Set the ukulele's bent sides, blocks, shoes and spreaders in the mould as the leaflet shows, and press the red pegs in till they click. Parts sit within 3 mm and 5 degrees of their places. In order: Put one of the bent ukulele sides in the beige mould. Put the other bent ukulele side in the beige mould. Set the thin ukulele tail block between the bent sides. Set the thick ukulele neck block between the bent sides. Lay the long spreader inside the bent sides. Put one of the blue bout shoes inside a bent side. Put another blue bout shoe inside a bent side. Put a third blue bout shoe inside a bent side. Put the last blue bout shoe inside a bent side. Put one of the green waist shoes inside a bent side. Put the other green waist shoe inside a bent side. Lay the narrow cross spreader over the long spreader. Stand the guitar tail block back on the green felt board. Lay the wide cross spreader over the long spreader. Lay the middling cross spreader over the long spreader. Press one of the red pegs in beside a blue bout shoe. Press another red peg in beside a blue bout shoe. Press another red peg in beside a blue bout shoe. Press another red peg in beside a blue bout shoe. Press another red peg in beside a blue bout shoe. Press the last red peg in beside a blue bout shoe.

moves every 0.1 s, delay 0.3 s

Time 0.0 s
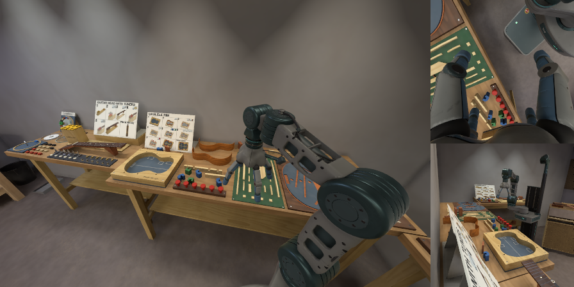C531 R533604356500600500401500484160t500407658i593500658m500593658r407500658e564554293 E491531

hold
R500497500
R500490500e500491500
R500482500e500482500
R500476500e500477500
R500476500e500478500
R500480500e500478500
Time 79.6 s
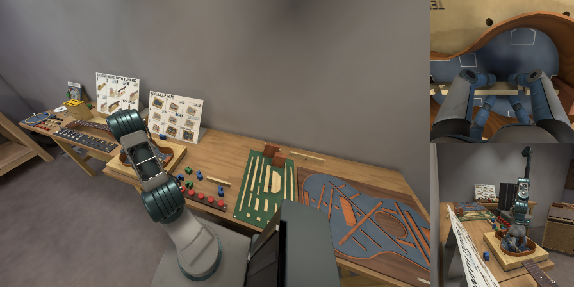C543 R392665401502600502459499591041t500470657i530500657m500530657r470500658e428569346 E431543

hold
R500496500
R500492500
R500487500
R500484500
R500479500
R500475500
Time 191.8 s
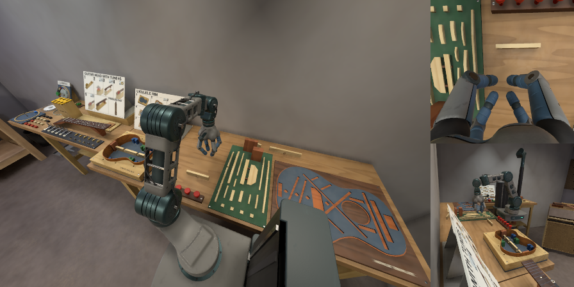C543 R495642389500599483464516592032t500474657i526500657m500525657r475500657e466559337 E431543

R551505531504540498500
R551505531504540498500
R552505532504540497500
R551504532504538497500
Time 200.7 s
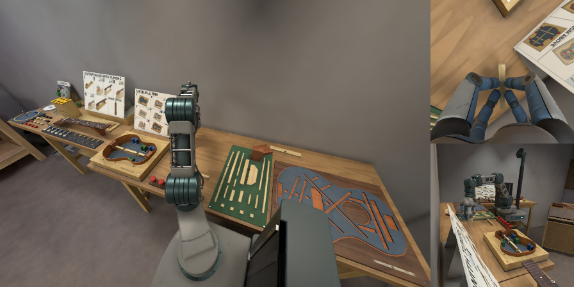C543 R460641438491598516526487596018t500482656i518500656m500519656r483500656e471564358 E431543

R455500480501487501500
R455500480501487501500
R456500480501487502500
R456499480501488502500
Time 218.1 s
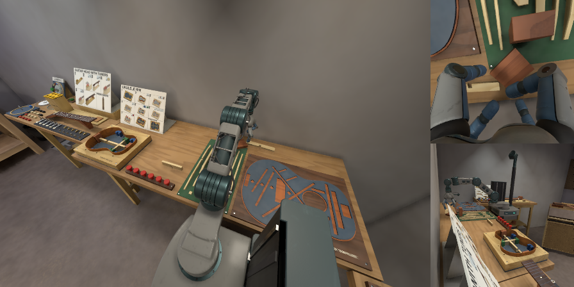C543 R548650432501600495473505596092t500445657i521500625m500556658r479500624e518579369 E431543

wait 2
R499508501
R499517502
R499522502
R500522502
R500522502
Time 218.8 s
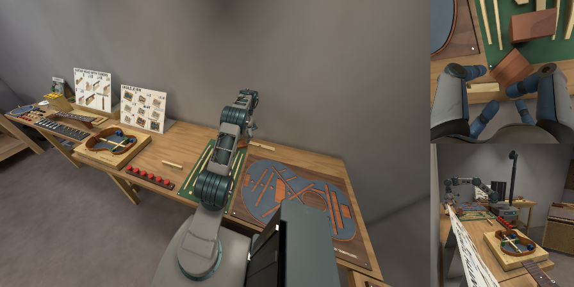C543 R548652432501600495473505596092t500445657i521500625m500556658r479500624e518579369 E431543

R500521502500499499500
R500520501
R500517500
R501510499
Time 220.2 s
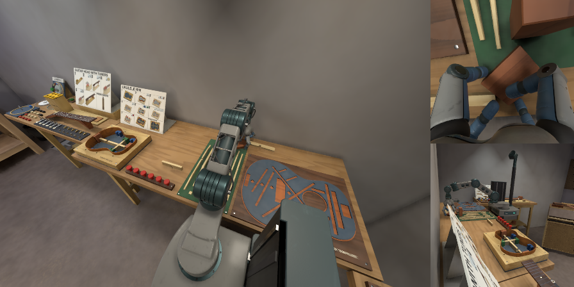C543 R548668433502600495472505596081t500450657i521500625m500550658r479500624e519583372 E431543

Rt500504501m500495499
Rt500504501m500494498
Rt500505500m500494498
Rm500493499
Rt500504498
hold
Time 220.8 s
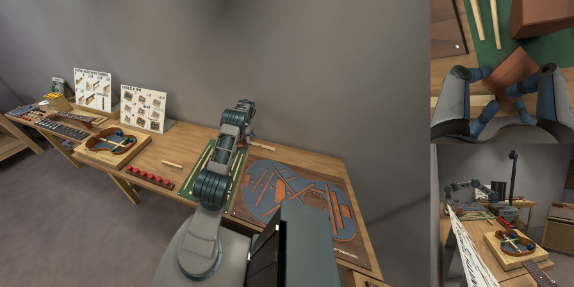C543 R548667433502600495472505596076t500453659i521500625m500548657r479500624e519583372 E431543

hold
R499498500
R499495500
R499492500
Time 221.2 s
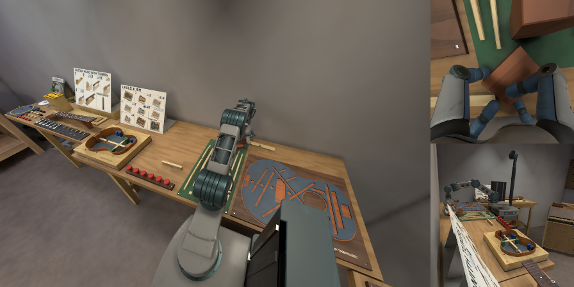C543 R548668433502600495472505596076t500453657i521500625m500548657r479500624e519583372 E431543

R499491500
R498489500
R497488499
R496487499
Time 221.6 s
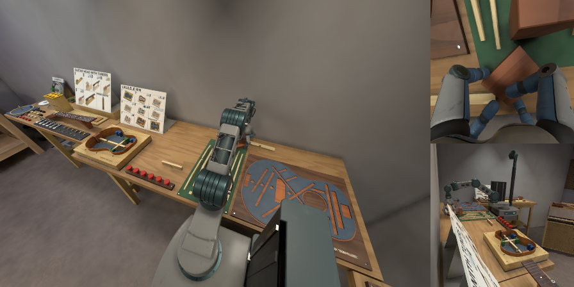C543 R547666433502600495472505596076t500453657i521500625m500548657r479500624e518583372 E431543

R496488498
R496490499
R497492499
hold
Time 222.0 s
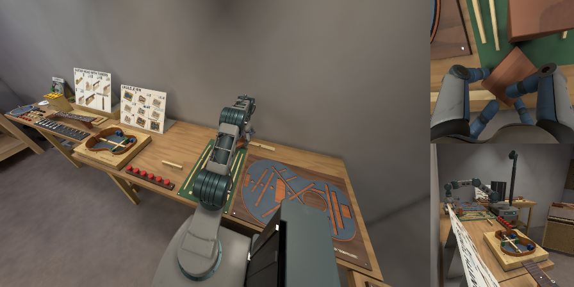C543 R546661433502600495472505596076t500453657i521500625m500548657r479500624e517581371 E431543

hold
hold
R499497500
R498494499500499501500
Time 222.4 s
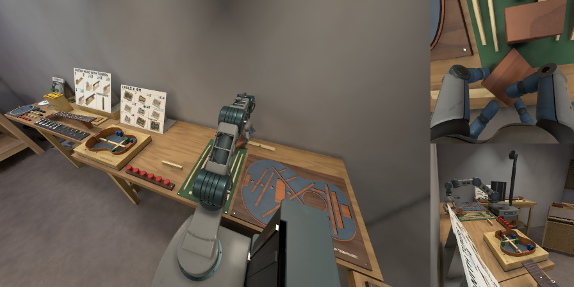C543 R545658432502600495472505596076t500453657i521500625m500548657r479500624e516579370 E431543

R498492499501498501500
R498491499
R497490500501498500500
R496489500502498500500
R497489499502498501500
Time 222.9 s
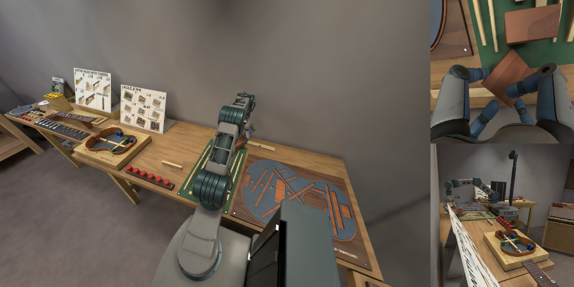C543 R545656432501600496471505596076t500453657i521500625m500548657r479500624e516578369 E431543

R498490499501498501500
R498492500501498501500
R498493500
R498493499501499500500
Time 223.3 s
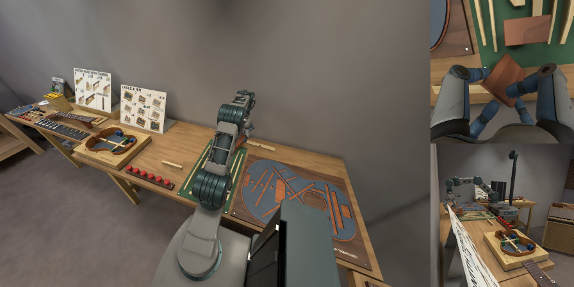C543 R543652432501600498469502595076t500453657i521500625m500548657r479500624e516575367 E431543

R499494499
R499496499
R499497500500500501500
hold
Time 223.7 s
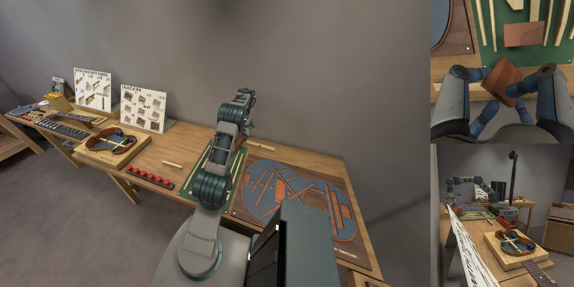C543 R542649432501600499466501594076t500453657i521500625m500548657r479500624e515574366 E431543

hold
hold
R497499501500497500500
R493498502500494500500
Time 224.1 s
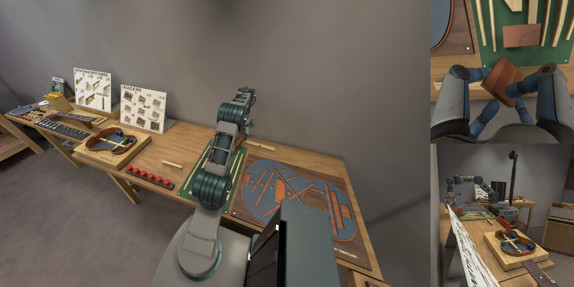C543 R542648432500600500466500594076t500453657i521500625m500548657r479500624e515573366 E431543

R487497504501490499500
R483496505501486498500
R483496505501486497500
R485497504502487497500
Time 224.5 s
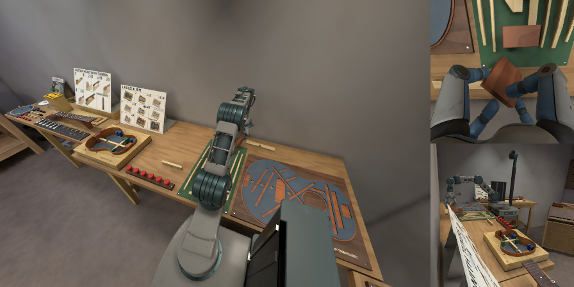C543 R541647433500600500462500593076t500453657i521500625m500548657r479500624e515573366 E431543

R487498503502488497500
R486498502502488497500
R486499502503488496500
R487498502504488496500
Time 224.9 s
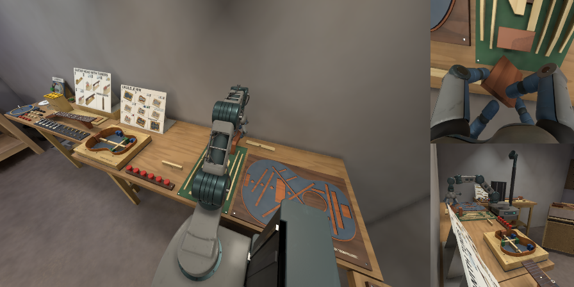C543 R534646435503600502445500584076t500453657i521500625m500548657r479500624e510571365 E431543

R487498501504489495500
R486499501504489495500
R486500501505489496500e494489488
R488500500505489496500
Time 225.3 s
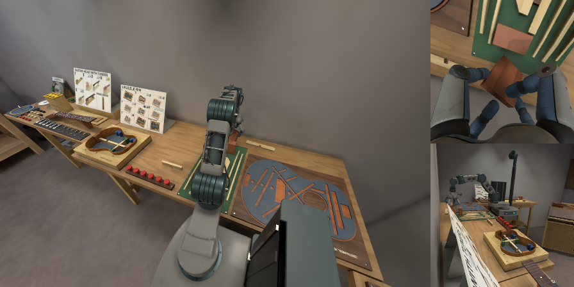C543 R529646436507599507431500573076t500453657i521500625m500548657r479500624e505567363 E431543

R491500499506489496500
R489500499506489496500
R490500498506490496500
R492501496506491496500
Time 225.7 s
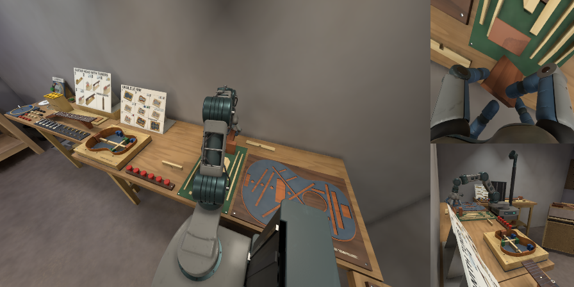C543 R524646437512598516421500561076t500453657i521500625m500548657r479500624e501563358 E431543

R493501496506492497500
R493501495506492497500
R494502494507492497500
R493502492508493496500
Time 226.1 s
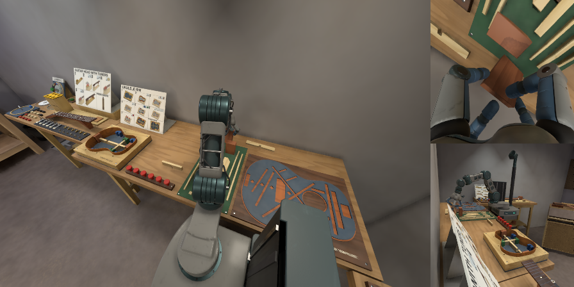C543 R520646436515595526412500548076t500453657i521500625m500548657r479500624e499559352 E431543

R494502491507495497500
R496502492505498498500
R498502494504500499500
R498501496
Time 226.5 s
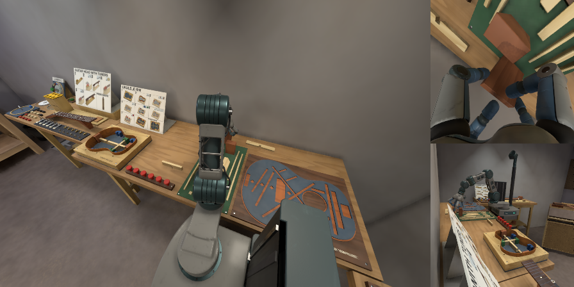C543 R517647434516591538407500538076t500453657i521500625m500548657r479500624e498555345 E431543

hold
R500500499
hold
hold
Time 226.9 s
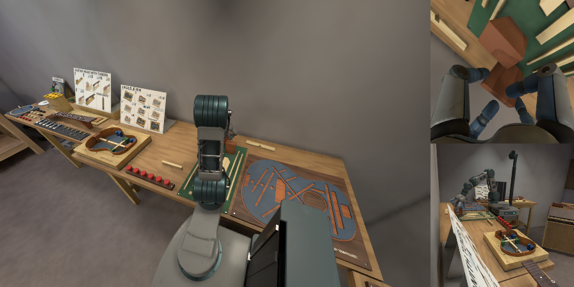C543 R516648432517588543407500536076t500453657i521500625m500548657r479500624e497554341 E431543

hold
R500501500
R500503500
R500504500501500499500
R500504500
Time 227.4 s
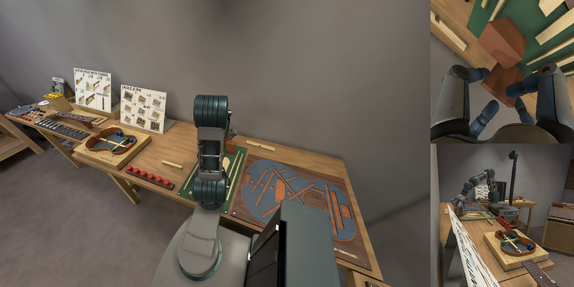C543 R516648431517589543407500536076t500453657i521500625m500548657r479500624e497554341 E431543

R499503499501500500500
R500502499501500500500
R500501498502500499500
R499501497502500499500
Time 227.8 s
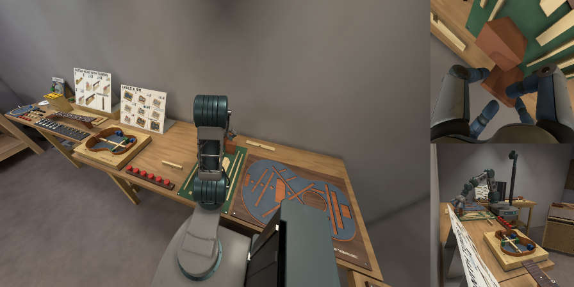C543 R516650432518588544407500536076t500453657i521500625m500548657r479500624e497554342 E431543

R498501496502500499500
R498501496502500499500
R498501497502500499500
R499501498
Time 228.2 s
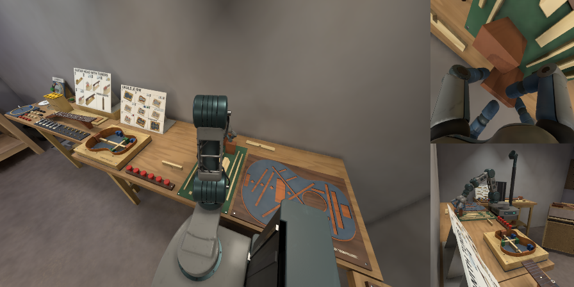C543 R516650431518587546407500536076t500453657i521500625m500548657r479500624e497554341 E431543

R499501499501500500500
R500501499
hold
hold
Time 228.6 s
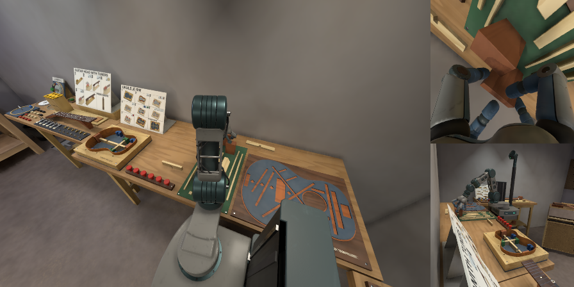C543 R515650430519585549407500536076t500453657i521500625m500548657r479500624e496553340 E431543

hold
Rt500481499m500516500
Rt500473499m500518500
Rt500473498m500518500
Rt500497500m500506500
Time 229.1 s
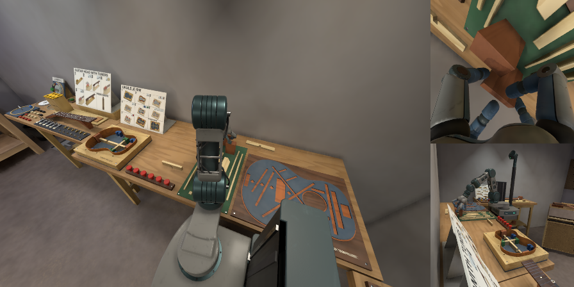C543 R515650429519585549407500536077t500452657i521500625m500548657r479500624e496553339 E431543

Rt500510501m500498500
Rt500513501m500495500
hold
hold
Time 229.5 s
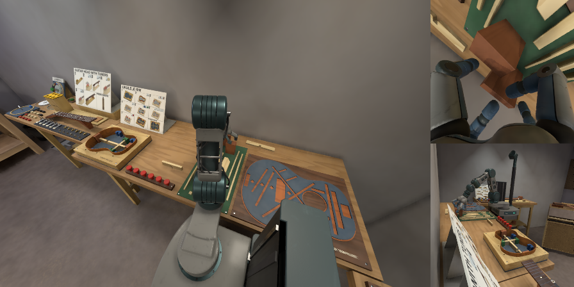C543 R515650429519585549407500536116t500429657i521500625m500565658r479500624e496553339 E431543

hold
R500496500
R500492500
R500487500
R500484500
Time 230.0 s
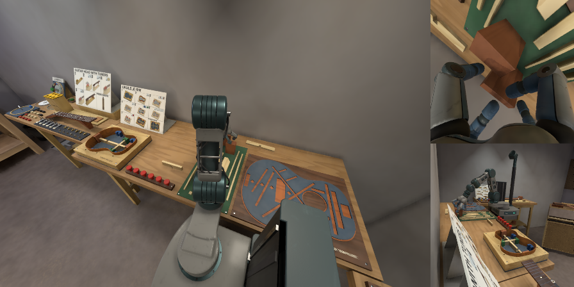C543 R515650429519585549407500536102t500439657i521500625m500561658r479500624e496553339 E431543

R499479500
R499475500
R500471500
R501470500
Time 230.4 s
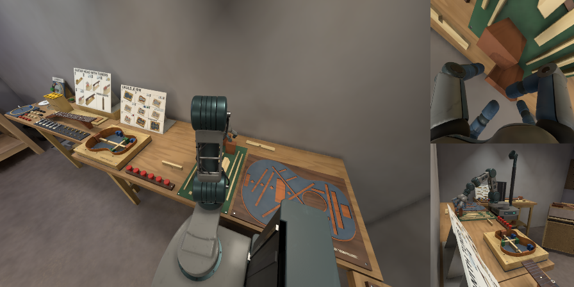C543 R515646429519585549407500536102t500439657i521500625m500560658r479500624e496552337 E431543

R505471498498502500500
R512473495497504501500
R523483490494510503500
R532495486491515505500
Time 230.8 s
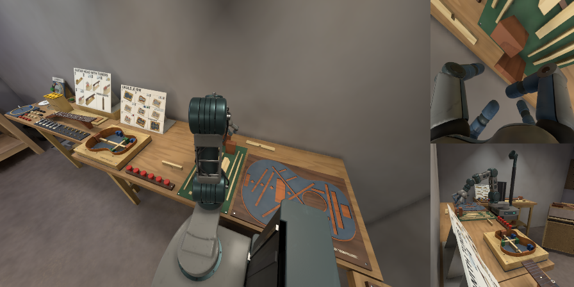C543 R515634429519585549407500536102t500439657i521500625m500560658r479500624e495551331 E431543

R536503485489519506500
R538506485489521507500
R537506485489522509500
R537506484489523510500
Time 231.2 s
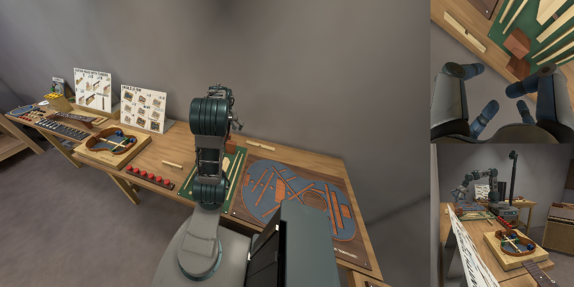C543 R524627425521589539412500548102t500439657i521500625m500560658r479500624e497551331 E431543

R538507484489523511500
R538507484491523512500
R538506484493521511500
R537506484494518510500
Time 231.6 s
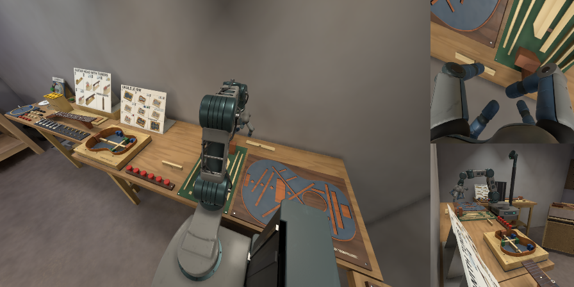C543 R539629418518597518432500573102t500439657i521500625m500560658r479500624e503554340 E431543

R530505487496514508500
R523504490498509506500
R512502494499504503500
hold
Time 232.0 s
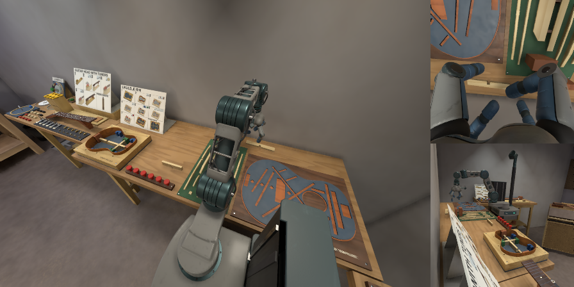C543 R554632411506600502457500590102t500439657i521500625m500560658r479500624e516559347 E431543

R500500500
hold
hold
Rt500499501i502500504m500501500r498500504
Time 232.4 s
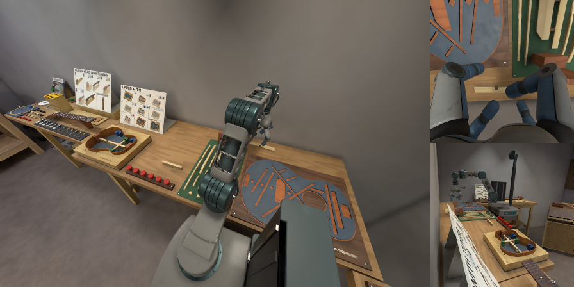C543 R560633408500600500465500594102t500439657i521500625m500560658r479500624e522561347 E431543

Rt500491503i515500521m500509502r485500521
Rt500482502i543500533m500522502r458500533
Rt500476500i559500527m500527500r441500528
Rt500478498i552500513m500524498r448500513
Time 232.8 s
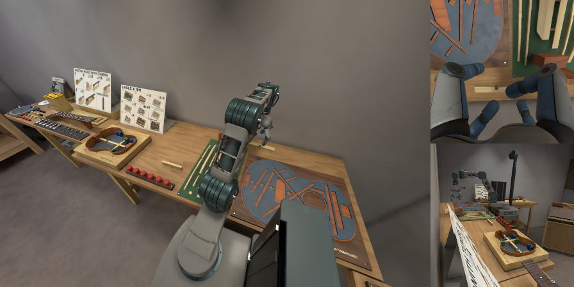C543 R561633408500600500465500594102t500439657i521500626m500560658r479500625e522561347 E431543

Rt500485498
Ri518500498r482500498
Ri509500498
hold
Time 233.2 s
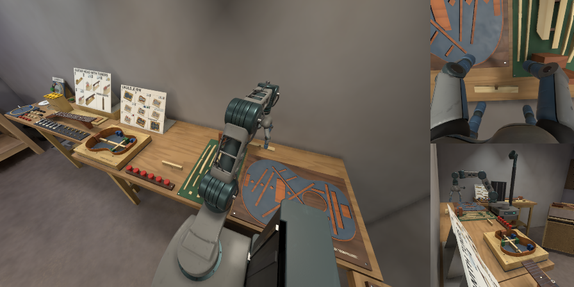C543 R560633408500600500465500594155t500413659i575500660m500587659r425500660e522561347 E431543

R502501502t500512500i489500500m500488500r511500500
R505505505r511500500
R508508508t500510499i489500499m500489499r510500499
R510508509t500510499i491500499m500490499r509500499
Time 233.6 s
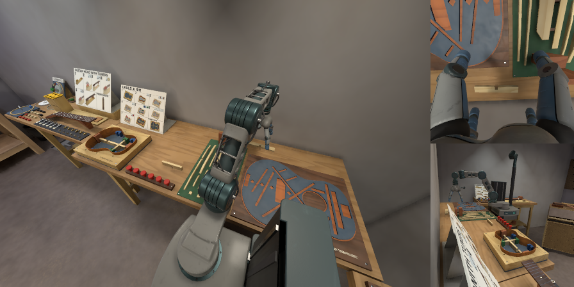C543 R560633408500600500465500594160t500406658i593500658m500594657r407500658e522561347 E431543

R510508510t500511500i490500500m500489500r510500500
R509508510t500512500i489500500m500488500r511500500
R509508510t500512500i489500500m500488500r511500500
R509508509t500512500i489500500m500488500r511500500
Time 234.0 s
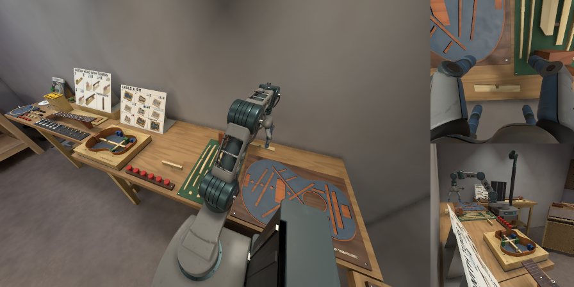C543 R563636411500600500465500594139t500421657i579500658m500580657r421500658e524563350 E431543

R510508509t500512500i489500500m500488500r511500500
R510509509t500512500i489500500m500488500r511500500
R509509509t500512500i489500500m500488500r511500500
R508509509t500512500i488500500m500488500r512500500
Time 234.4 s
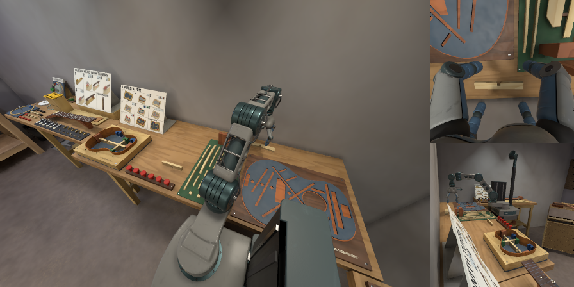C543 R567639415500600500465500594109t500437657i566500658m500565658r434500658e528568355 E431543

R508509510t500512500i488500500m500488500r512500500
R508510510t500505500i488500500m500488500r512500500
R507511509t500505500i494500500m500495500r511500500
R506511509i494500500m500495500r506500500
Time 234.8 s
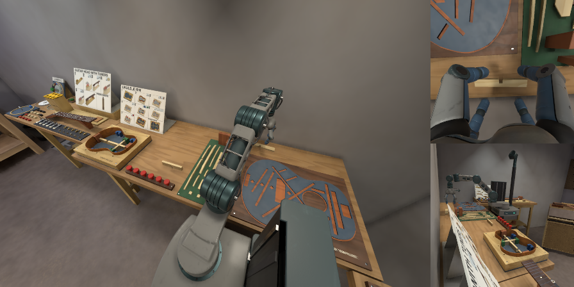C543 R571643419500600500465500594080t500452658i552500658m500551658r447500658e532574359 E431543

R505511509t500503499i495500499m500496499r504500499
R505512509t500509497i486500496m500486496r512500496
R504512509t500501500i498500500m500499500r501500500
R504512508t500498501
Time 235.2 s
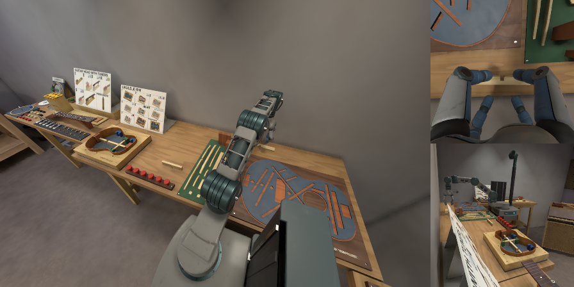C543 R574647423500600500465500594062t500460658i542500658m500541658r460500658e535580362 E431543

R502509506
R501504503
hold
hold
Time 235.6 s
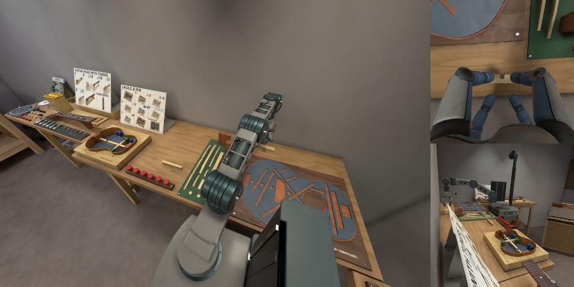C543 R576653426500600500465500594054t500463657i536500657m500536657r464500657e537587366 E431543

hold
R501510502
R502520504
R502527504
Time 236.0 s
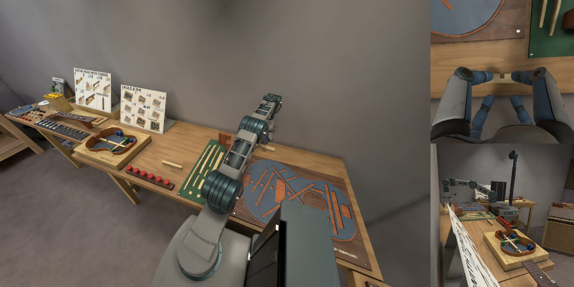C543 R576654427500600500465500594058t500462657i538500658m500538657r462500658e537588366 E431543

R502527503
R501524501
R501519500
R500511500
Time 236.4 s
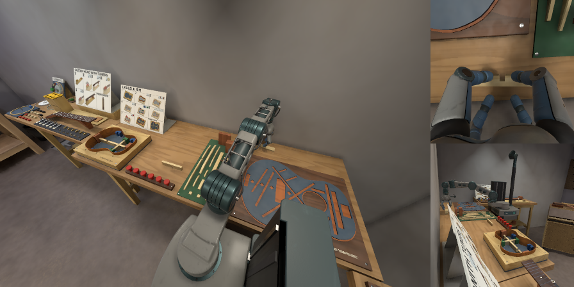C543 R577662428500600500465500594058t500462657i538500658m500538657r462500658e538592368 E431543

hold
hold
hold
Rt500512500i488500500m500488500r512500500
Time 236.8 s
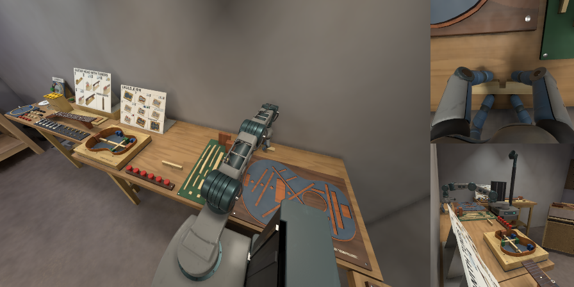C543 R577669429500600500465500594058t500462657i538500658m500538657r462500658e538594368 E431543

hold
Rt500505500i495500500m500495500r505500500
Rt500509495i483500492m500483492r518500492
Rt500521488i467500481m500467481r534500480
Rt500528484i457500472m500457473r543500472
